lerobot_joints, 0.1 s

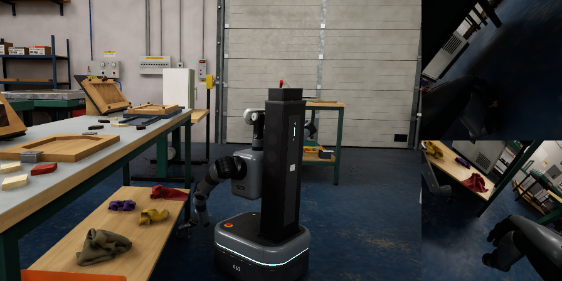R joints 51 135 -68 120 146 -41 -49, 402 -482 442, 1 -1 -100, 87 49 1, 26, tips 17 26 124, 25 68 125, 6 68 125, -13 40 67. L joints 56 2 -121 39 45 -58 123, 588 75 0, -3 14 -99, -83 -56 -6, 9, tips 17 -28 107, 26 -64 109, 6 -43 74, -13 -41 66. Torso joints 63. Base. Camera -1088 1546 1051, 69 -71 -17, -72 -70 2
{"right_j1.pos": 51.3, "right_j2.pos": 135.3, "right_j3.pos": -68.0, "right_j4.pos": 120.1, "right_j5.pos": 145.8, "right_j6.pos": -40.5, "right_j7.pos": -49.0, "right_grip.pos": 27, "right_thumb_x.pos": 17.2, "right_thumb_y.pos": 25.6, "right_thumb_z.pos": 123.9, "right_index_x.pos": 25.4, "right_index_y.pos": 68.0, "right_index_z.pos": 124.7, "right_middle_x.pos": 5.6, "right_middle_y.pos": 67.9, "right_middle_z.pos": 124.6, "right_ring_x.pos": -13.1, "right_ring_y.pos": 40.2, "right_ring_z.pos": 66.9, "left_j1.pos": 56.4, "left_j2.pos": 2.0, "left_j3.pos": -121.0, "left_j4.pos": 38.9, "left_j5.pos": 45.3, "left_j6.pos": -58.0, "left_j7.pos": 123.5, "left_grip.pos": 9, "left_thumb_x.pos": 16.6, "left_thumb_y.pos": -28.4, "left_thumb_z.pos": 106.8, "left_index_x.pos": 25.5, "left_index_y.pos": -64.2, "left_index_z.pos": 108.6, "left_middle_x.pos": 5.6, "left_middle_y.pos": -43.5, "left_middle_z.pos": 74.4, "left_ring_x.pos": -13.2, "left_ring_y.pos": -40.7, "left_ring_z.pos": 66.1, "t1.pos": 62.6, "forward.pos": 0.0, "left.pos": 0.0, "turn_left.pos": 0.0}

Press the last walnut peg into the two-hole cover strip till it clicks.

{"right_j1.pos": 51.3, "right_j2.pos": 135.2, "right_j3.pos": -67.9, "right_j4.pos": 120.1, "right_j5.pos": 145.7, "right_j6.pos": -40.6, "right_j7.pos": -48.9, "right_grip.pos": 27, "right_thumb_x.pos": 17.2, "right_thumb_y.pos": 25.4, "right_thumb_z.pos": 123.9, "right_index_x.pos": 25.0, "right_index_y.pos": 68.1, "right_index_z.pos": 125.5, "right_middle_x.pos": 5.6, "right_middle_y.pos": 67.9, "right_middle_z.pos": 125.0, "right_ring_x.pos": -13.3, "right_ring_y.pos": 40.2, "right_ring_z.pos": 67.0, "left_j1.pos": 56.1, "left_j2.pos": 1.7, "left_j3.pos": -121.1, "left_j4.pos": 38.2, "left_j5.pos": 45.4, "left_j6.pos": -57.8, "left_j7.pos": 123.3, "left_grip.pos": 3, "left_thumb_x.pos": 17.6, "left_thumb_y.pos": -32.3, "left_thumb_z.pos": 107.8, "left_index_x.pos": 25.5, "left_index_y.pos": -59.3, "left_index_z.pos": 108.6, "left_middle_x.pos": 5.6, "left_middle_y.pos": -43.4, "left_middle_z.pos": 74.4, "left_ring_x.pos": -13.3, "left_ring_y.pos": -40.8, "left_ring_z.pos": 65.7, "t1.pos": 62.4, "forward.pos": 0.0, "left.pos": 0.0, "turn_left.pos": 0.0}
